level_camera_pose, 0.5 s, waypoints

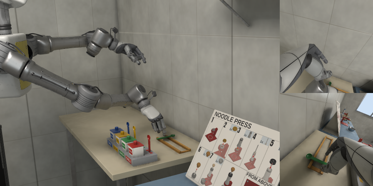R 75 563 1668, 25 96 11, 41 0 -91, 22, tips 14 24 134, 16 79 135, 6 47 80, -11 43 71. L -6 212 1733, 58 70 -42, -58 0 -82, 17, tips 15 -27 134, 16 -74 135, 7 -47 80, -11 -43 71. Base. Camera 612, -1 21 98, 100 6 0
R519641667525596511541500409022t500500500i500500500m500500500r500500500 L499553683558570458442500418017t500500500i500500500m500500500r500500500 B500500500

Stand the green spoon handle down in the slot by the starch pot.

R521648668525596511541500409012t502507500i500493500r500500499 L499553683558570458442500419017t499500500m500501500
